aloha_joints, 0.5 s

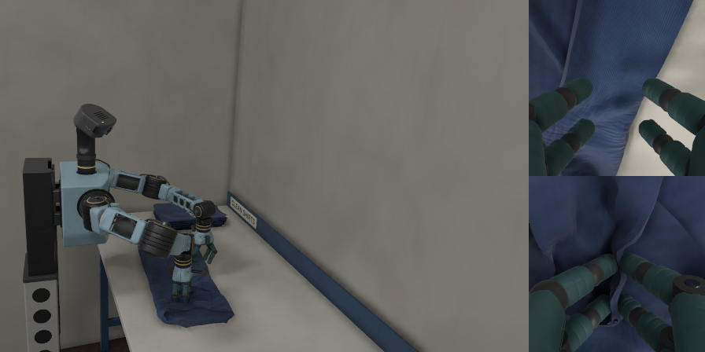R joints 96 63 -123 126 -106 67 2, 359 -234 828, 0 0 -100, -44 -90 0, 0, tips 18 -6 132, 19 9 132, -19 6 132, -19 -10 132. L joints 75 3 -85 70 -106 89 78, 485 -46 873, -1 0 -100, 98 20 -1, 36, tips 19 26 131, 19 -26 131, -19 -26 131, -19 26 131. Torso joints 690. Base. Camera -43 -1719 1750, 41 87 -27, 91 -40 9
[1.305, 0.052, -1.479, 1.217, -1.843, 1.551, 1.358, 0.32, 0.019, 0.026, 0.131, 0.019, -0.026, 0.131, -0.019, -0.026, 0.131, -0.019, 0.026, 0.131, 1.673, 1.107, -2.145, 2.204, -1.842, 1.161, 0.027, 0.00, 0.018, -0.006, 0.132, 0.019, 0.009, 0.132, -0.019, 0.006, 0.132, -0.019, -0.010, 0.132, 0.690, 0.000, 0.000, 0.000]

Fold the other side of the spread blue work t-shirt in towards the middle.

[1.294, -0.150, -1.519, 0.881, -1.846, 1.466, 0.958, 0.32, 0.019, 0.026, 0.131, 0.019, -0.026, 0.131, -0.019, -0.026, 0.131, -0.019, 0.026, 0.131, 1.670, 1.099, -2.143, 2.199, -1.841, 1.159, 0.029, 0.00, 0.018, 0.015, 0.120, 0.019, -0.021, 0.115, -0.019, -0.022, 0.114, -0.019, 0.018, 0.115, 0.690, 0.000, 0.000, 0.000]
